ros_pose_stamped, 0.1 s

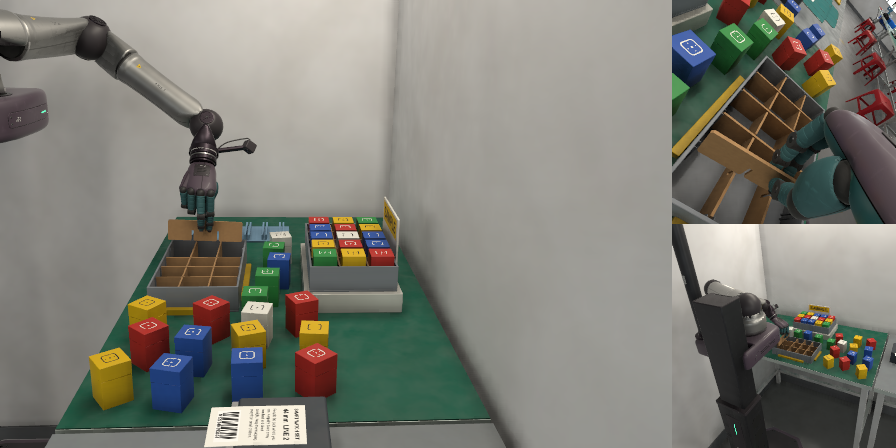R 476 94 104, -6 -7 -100, 5 -100 6, 0, tips 15 38 124, 24 52 125, 6 52 125, -10 43 56, -22 42 51. Base. Camera 667 -1239 520, 7 95 -29, 100 -6 3
pose: {position: {x: 0.4765, y: 0.0941, z: 0.1035}, orientation: {x: 0.999, y: 0.022, z: -0.031, w: 0.032}}
gripper: {position: 0.0000}
thumb: {thumb_x: 0.0146, thumb_y: 0.0383, thumb_z: 0.1237}
index: {index_x: 0.0237, index_y: 0.0519, index_z: 0.1252}
middle: {middle_x: 0.0063, middle_y: 0.0525, middle_z: 0.1250}
ring: {ring_x: -0.0100, ring_y: 0.0432, ring_z: 0.0557}
little: {little_x: -0.0218, little_y: 0.0416, little_z: 0.0506}
base: {forward: 0.0000, left: 0.0000, turn_left: 0.000}

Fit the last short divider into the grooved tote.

pose: {position: {x: 0.4783, y: 0.0880, z: 0.1020}, orientation: {x: 0.999, y: 0.008, z: -0.032, w: 0.034}}
thumb: {thumb_x: 0.0158, thumb_y: 0.0467, thumb_z: 0.1208}
index: {index_x: 0.0226, index_y: 0.0472, index_z: 0.1235}
middle: {middle_x: 0.0059, middle_y: 0.0485, middle_z: 0.1227}
ring: {ring_x: -0.0103, ring_y: 0.0426, ring_z: 0.0560}
little: {little_x: -0.0213, little_y: 0.0412, little_z: 0.0515}
base: {forward: -0.0001, left: 0.0001, turn_left: 0.000}
